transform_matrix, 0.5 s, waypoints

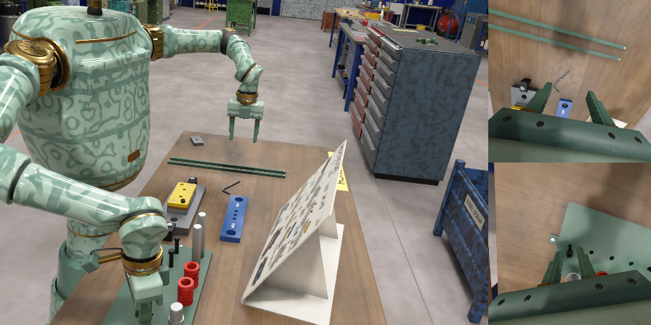R 453 -442 59, 0 0 -100, -70 72 0, 28. L 382 269 164, 1 -1 -100, 97 25 0, 66. Base. Camera 786 -957 663, -28 87 -42, 94 34 9
right matrix: -0.716 -0.698 -0.001 0.453 -0.698 0.716 -0.002 -0.442 0.002 -0.001 -1.000 0.059; gripper: 0.028
left matrix: -0.247 0.969 0.007 0.382 0.969 0.247 -0.013 0.269 -0.014 0.003 -1.000 0.164; gripper: 0.066
base: 0.000 0.000 0.000

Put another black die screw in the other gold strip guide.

right matrix: -0.716 -0.698 0.000 0.453 -0.698 0.716 -0.002 -0.442 0.001 -0.001 -1.000 0.059; gripper: 0.000
left matrix: -0.248 0.969 0.007 0.382 0.969 0.248 -0.013 0.269 -0.014 0.003 -1.000 0.164
